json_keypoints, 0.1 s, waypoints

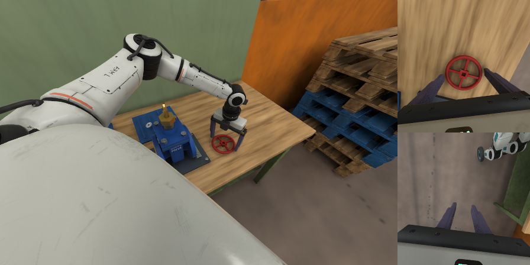R 382 -588 1128, 0 0 -100, 40 92 0, 45. L 514 212 806, 0 0 -100, 4 -100 0, 126. Base. Head 40 49. Camera 130 50 1324, 50 43 -75, 64 -76 0
{"right": {"points": [381.1, -587.7, 1247.7, 368.5, -617.8, 1127.7, 394.8, -557.9, 1127.7]}, "left": {"points": [514.2, 211.4, 925.8, 516.9, 139.0, 805.6, 510.8, 284.5, 806.0]}, "base": [0.0, 0.0, 0.000], "head": [0.700, 0.850]}

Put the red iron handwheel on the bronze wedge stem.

{"right": {"points": [381.3, -588.5, 1247.7, 368.7, -617.9, 1127.5, 394.5, -557.8, 1127.9]}, "left": {"points": [514.0, 211.9, 918.3, 517.7, 139.4, 798.1, 510.1, 284.8, 798.5]}, "base": [-0.3, 0.0, 0.000]}
